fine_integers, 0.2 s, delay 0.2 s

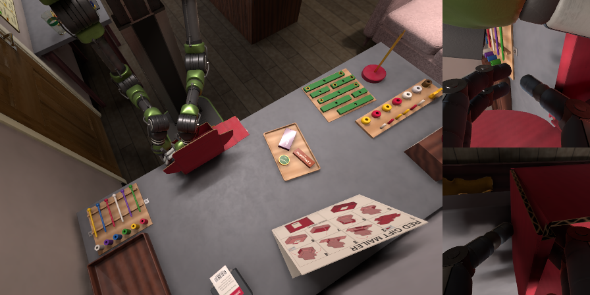R 504 -200 806, 28 19 -94, -11 98 17, 7, tips 0 -11 145, 12 14 146, -12 13 146. L 564 -227 884, 14 -87 -48, 11 49 -86, 10, tips 0 13 145, 12 -14 147, -12 -14 147. Base. Camera 1036 -100 1813, -41 11 -91, 49 86 -11
50360,-20025,80577,-1258,28383,2618,748,0,-1128,14462,1151,1398,14598,-1151,1262,14609,56357,-22728,88438,386,25540,-14962,980,0,1297,14501,1152,-1393,14677,-1151,-1393,14675,0,0,0

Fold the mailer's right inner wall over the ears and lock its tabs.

50521,-20128,80495,-1251,28398,2618,0,0,-463,14216,1152,839,14420,-1152,497,14367,56075,-22716,87710,526,25474,-15356,3302,0,3588,14878,1151,-1427,14689,-1152,-1351,14623,1,-12,-5
